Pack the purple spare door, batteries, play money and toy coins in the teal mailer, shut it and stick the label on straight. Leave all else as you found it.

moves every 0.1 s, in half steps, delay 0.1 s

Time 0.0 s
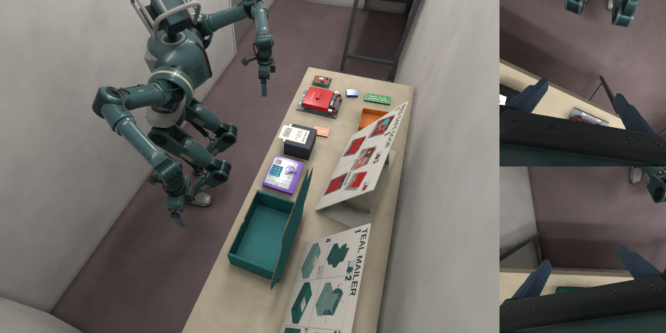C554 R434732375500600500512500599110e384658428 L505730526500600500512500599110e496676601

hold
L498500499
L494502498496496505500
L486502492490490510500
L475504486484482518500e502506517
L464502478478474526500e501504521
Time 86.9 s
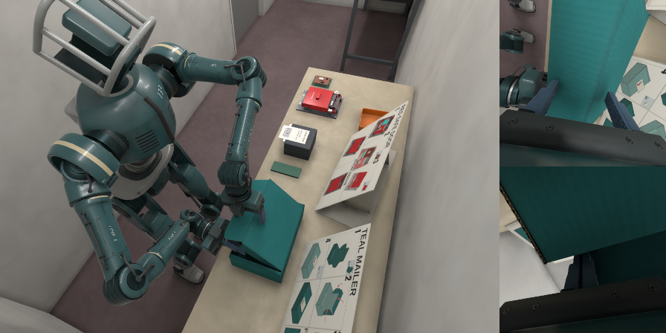C554 R485733336587504451549487586002e414693303 L489718356514599493591485462080e493643431

L517518496
hold
L497498503
L489492507
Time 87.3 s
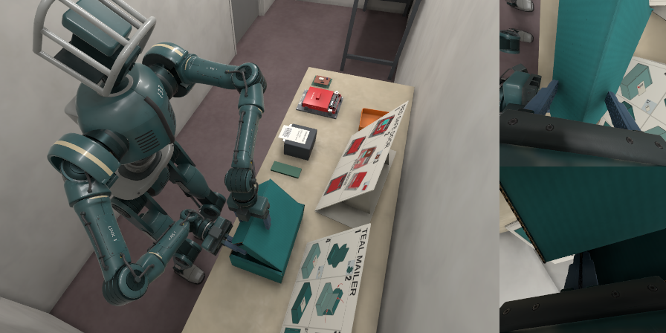C554 R486733336587505451549487586002e414693302 L492722355513599494591485462080e493646430

L487484507
L489484507
L495490503
hold
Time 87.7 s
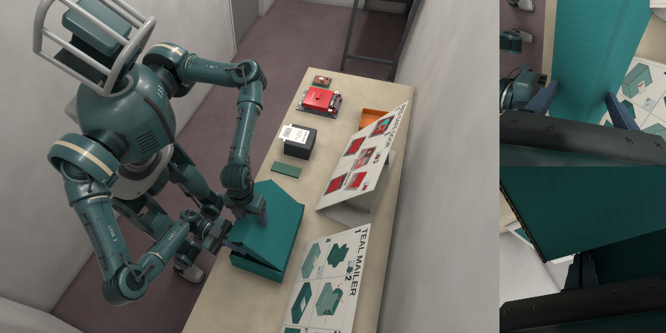C554 R486733336587505451549487586002e414693302 L489719356514599493591485462080e493644432

hold
hold
R500500500498500499518 L500500502
hold
hold
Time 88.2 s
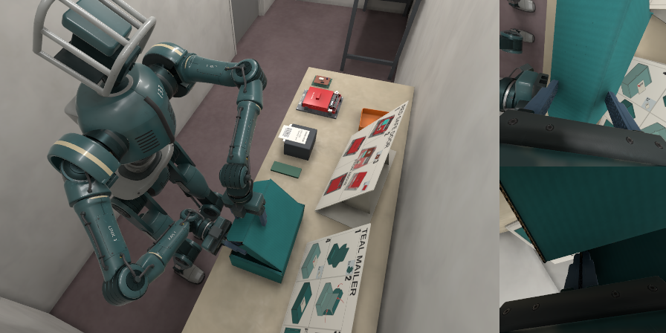C554 R486733336587505451549487586003e414693302 L489718356514599493591485462080e493644432

R500500500
R497500503 L502502500
R478500512e480518501
R456498523e468530502
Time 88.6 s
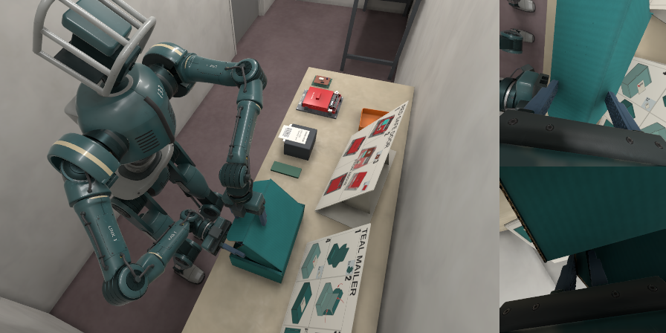C554 R485733336587504451549488586020e414693302 L489718356514599493591485462080e493644432

R432498523501498504500e443532496
R420498512500496506500e420522487
R431502470495490514500e406478462
R455504427493484522500e400424439
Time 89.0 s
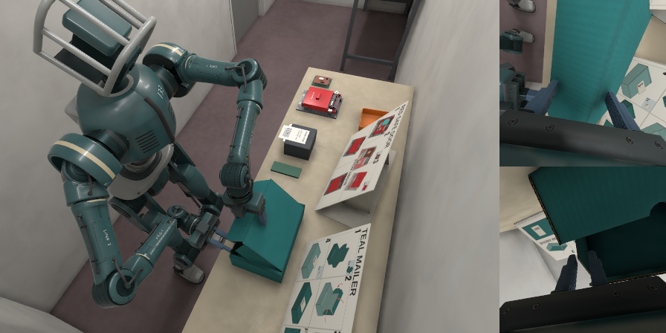C554 R473732340588506452548489587020e403698301 L489718356514599493591485462080e493644432

R485500409497480528500e409396441
R508494416505482530500
R531488436516486531500
R548484453522490531500
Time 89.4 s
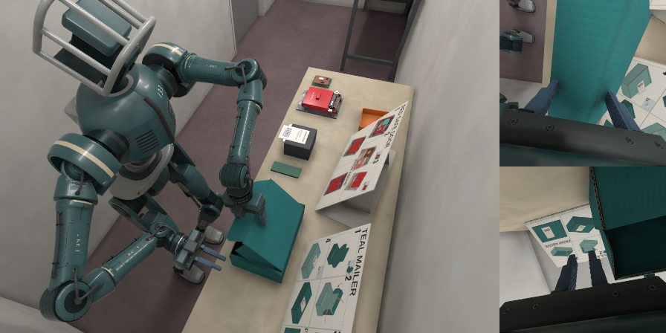C554 R468732324590522463538498592020e384681290 L489718356514599493591485462080e493644432

R557482463524490531500
R557482465524490529500
R555482465524490529500
R556484469524490529500
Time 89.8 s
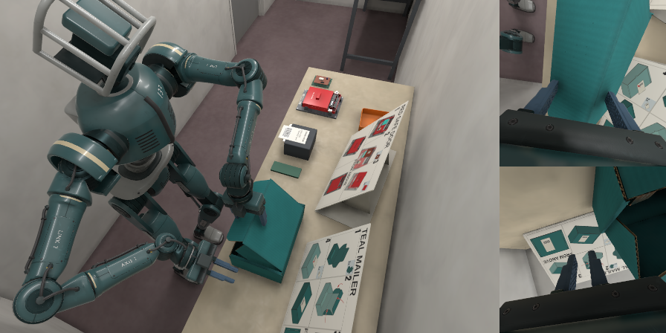C554 R480728314584548477532489594020e380667288 L489718356514599493591485462080e493644432

R556490478524488529500e540458496
R554500486524488529500
R549506492524488529500
R547508496522488530500
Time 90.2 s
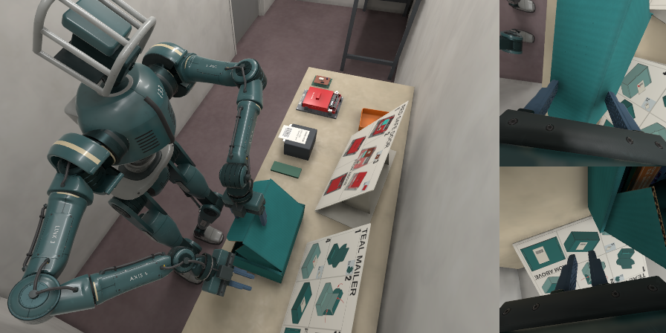C554 R492726310574567494527479594020e390659287 L489718356514599493591485462080e493644432

R547508496519488526500e571464511
R545508497518488524500e565486512
R545508497521488526500e559514512
R547508498521488528500e566526516
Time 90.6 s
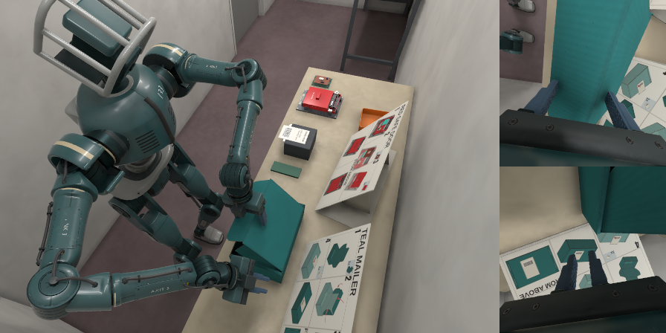C554 R501728309562578508524471593020e400654289 L489718356514599493591485462080e493644432

R549512506524486529500
R554518519525482527500
R555528538526480520500
R554542559524478514500
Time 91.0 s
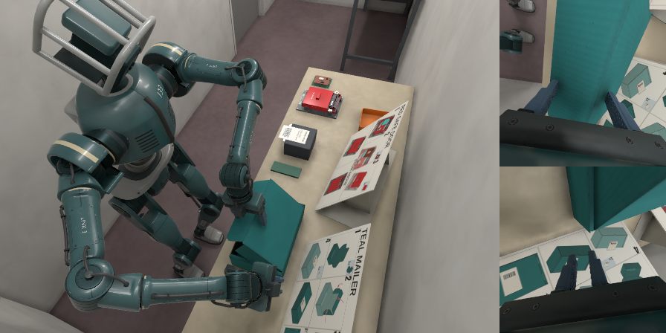C554 R513731312542586530520459589020e420663296 L489718356514599493591485462080e493644432

R546550567521480509500
R532552562516486506500
R519548549511492503500
R508542541507496502500
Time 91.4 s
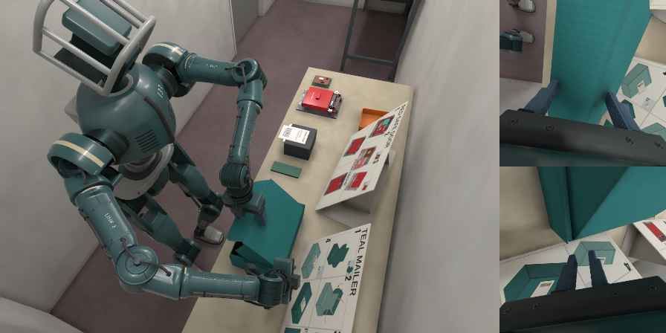C554 R521740324532583547513447584020e433674307 L489718356514599493591485462080e493644432

R498532533504498501500 L502506500500500500500
R487518522e494500493 L507514496502500501500
R482506511 L511522495503500503500
R488500503 L513526495
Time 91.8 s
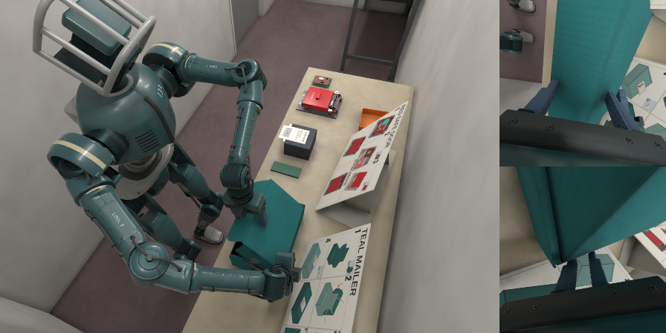C554 R520746331530581550512445583020e433675307 L490720356513599495591486462080e493646431

L511524495498500499494
L507520496496500493500
L503514497495500489490e495488497
L501512498494500485500e495486497
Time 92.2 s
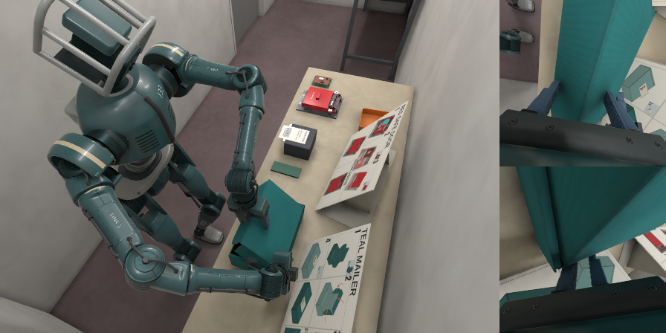C554 R519746331531581549512445583020e432675306 L492723355514599494591485462075e493647430

L500512498494500485497e495488497
L500514500494500485500
L500516500494500485497
L500516500494500485500
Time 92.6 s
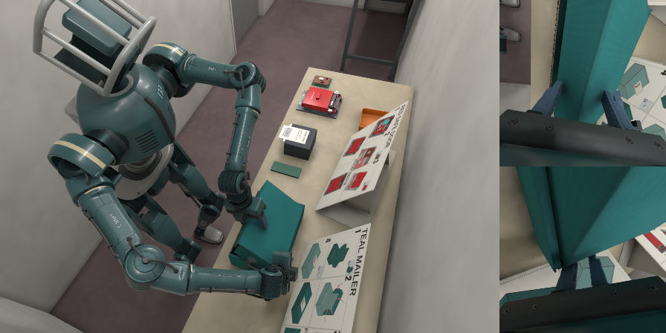C554 R519746331531581549512445583020e432675306 L492726355524597490589474463067e492645430

L496520501495500487497
L492526502493500487500
L490532502495500487500
L490532502495500489500
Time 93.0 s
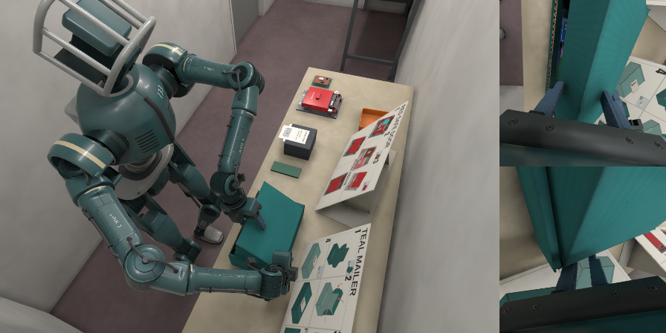C554 R519746331531581549512445583020e432675306 L491729356533593486586464464063e491644428

L492524502
L496516501498500499500
hold
hold
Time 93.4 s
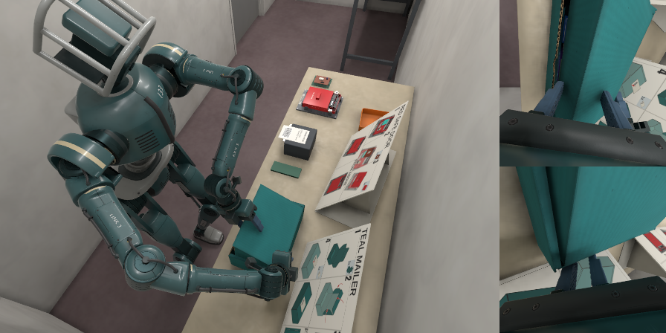C554 R519746331531581549512445583020e432675306 L489733356539591483584458465063e490645427

hold
L494508501500500502515
L488512503500500500529
L485514506502500501500
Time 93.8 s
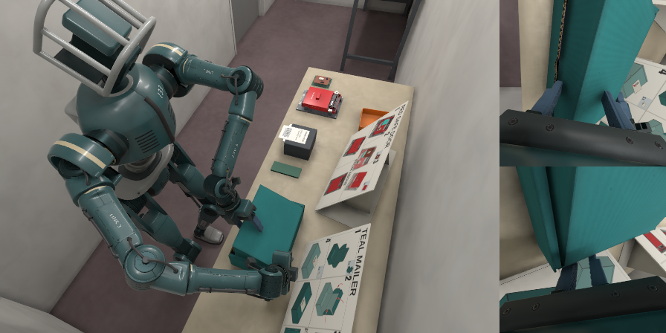C554 R519746331531581549512445583020e432675306 L488734356539591483584458465072e490646426

L483514506503500503520
L485516506501500506500
L487520505501500506500
L487524505501500506500
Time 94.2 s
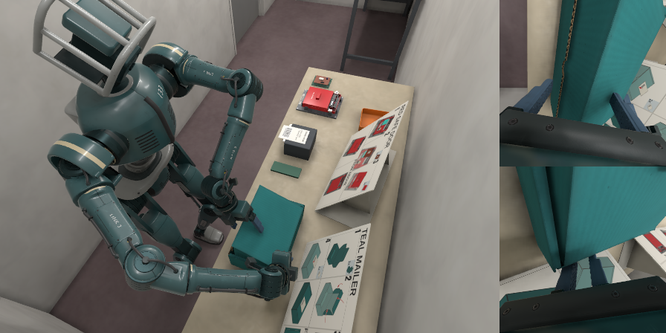C554 R519746331530581550512445583020e432675306 L486737357537591484584459465097e490647426

L487526505503500505500
L487528505
L489528505
L490524502e505528503
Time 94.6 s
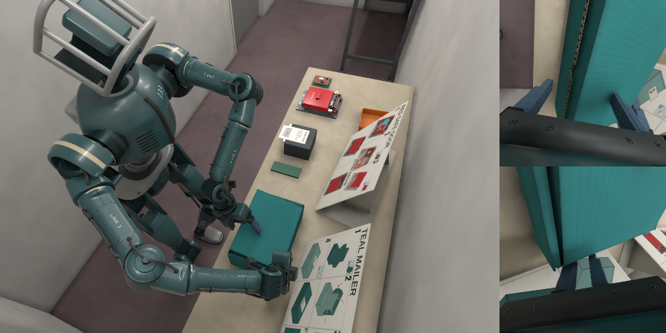C554 R519746331530581550512445583020e432675306 L483742358535592485585462464097e490651425

L492520502e505530503
L496516501
L498512500
L500508500
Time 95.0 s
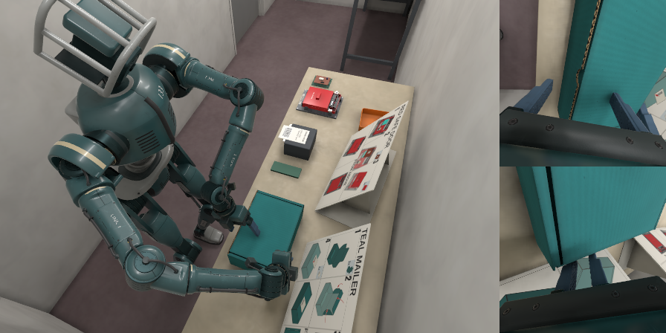C554 R519746331530581550512445583020e432675306 L482745359535592485585462464097e490655425

hold
hold
hold
R501480496 L500476500
R500456492499502502516 L500450506500500500460
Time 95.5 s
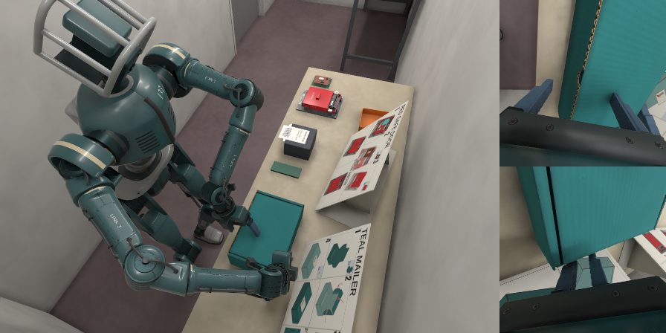C554 R519746331530581550512445583020e432675306 L482746359535592485585462464096e491655425

R497430478495504503500 L503426528497502497460
R492420467491508506500e489442480 L502422555494504491460
R488432453484512510500e490438484 L512434580491504488460
R482452445479518516500e489440488 L524450593490506484464
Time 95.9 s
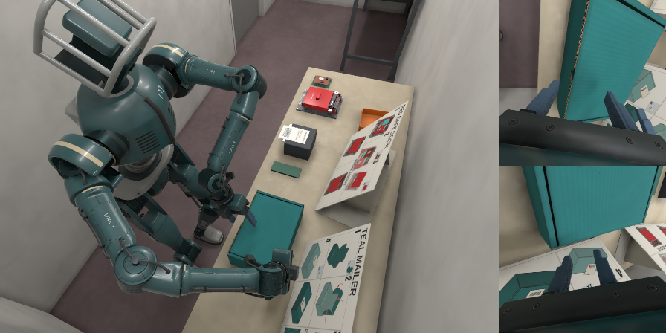C554 R518734327530584546516448584036e430667303 L483733364537591483584459464072e494646431

R478466437475520517500 L543468598491506480500
R478468437475520517500 L561480594490506478500
R479468439475520517500 L569488592491506480500
R479468439475522515500 L572490591489506480500
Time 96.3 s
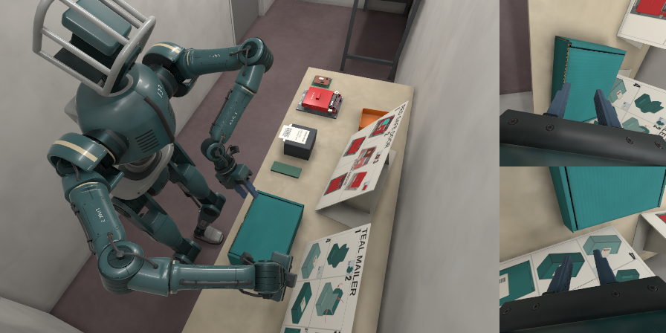C554 R513724313524594525534467588036e427654301 L492725386549583473574444464036e500636455

R478466437474522513500 L572490589489506480500e518518628
R478466437474522513500 L572492589491506480500e513548651
R479466443474520513500 L573492593491504480500e497568668
R483470451478518512500 L573492593489504480500e474570674
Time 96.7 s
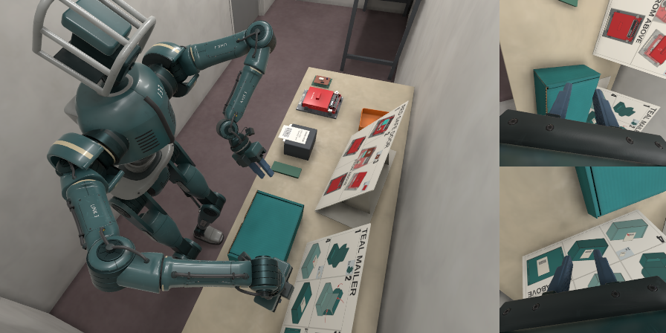C554 R509718302518598507548485586036e426648301 L505723402558574465566433466036e503640476

R486478460484514508500 L574492591488506478500e450570669
R489484472487508505500 L577494586490506478500e432570655
R494492485 L585502582491504480500e426564630
L589508576491504480500
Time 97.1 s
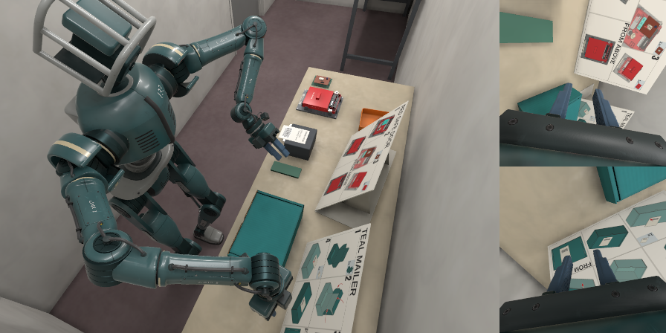C554 R506713293512599492558499582036e426644302 L523721422567560456552420470036e490658517

R500500500500502500500 L591514566491504482500
R500500500 L583518551492504485500
L565518535495502489500
L545514524496502493500
